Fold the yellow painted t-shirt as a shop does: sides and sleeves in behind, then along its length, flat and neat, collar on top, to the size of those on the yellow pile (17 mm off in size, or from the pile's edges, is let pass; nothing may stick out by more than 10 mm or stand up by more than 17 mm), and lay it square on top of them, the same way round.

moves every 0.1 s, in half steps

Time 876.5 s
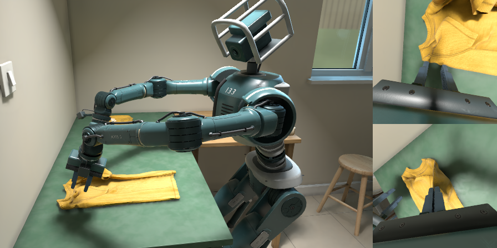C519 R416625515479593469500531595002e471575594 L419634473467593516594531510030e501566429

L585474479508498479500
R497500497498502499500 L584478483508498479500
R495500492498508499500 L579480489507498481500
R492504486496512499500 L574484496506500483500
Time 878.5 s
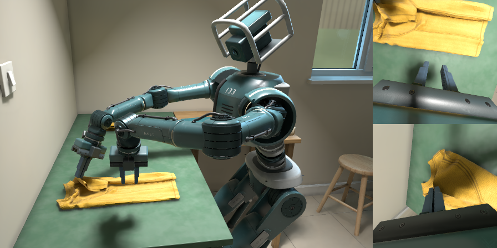C519 R408636495466587465560549563002e472582575 L459626470495596527599502512030e521562411

R497522480493522497500
R498522482493518497500
R498518484494516498500
R498516489494512498500
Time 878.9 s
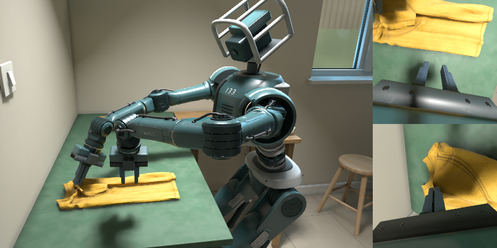C519 R408640491463586465570551551002e474585570 L459626470495596527599502512030e521562411

R501512492496508499500
hold
R500500500500502500500
hold
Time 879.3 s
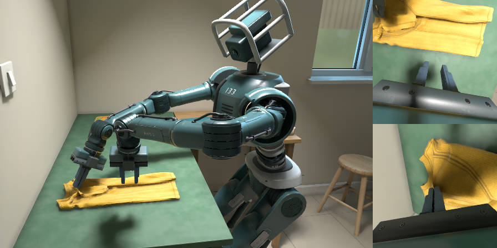C519 R408642490462586465572551547002e474586569 L459626470495596527599502512030e521562411

hold
hold
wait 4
R498506499498502499500
R496512499498504499500
